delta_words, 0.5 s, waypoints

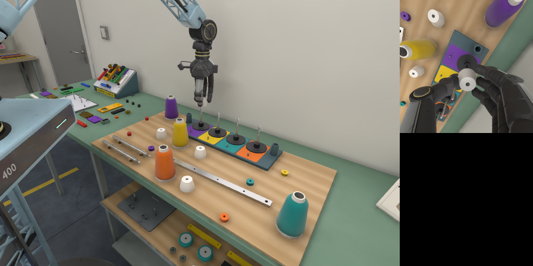R 13 365 946, 0 100 0, 22 0 98, 36, tips 0 -28 175, 30 25 177, 0 31 178, -30 24 177. Base. Camera 526, 1 49 87, 100 -2 0

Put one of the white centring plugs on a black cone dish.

R left 1 down 34 near 1 tipaway 2 close 14t500505498i500500500m500491498r500501500 B500500500
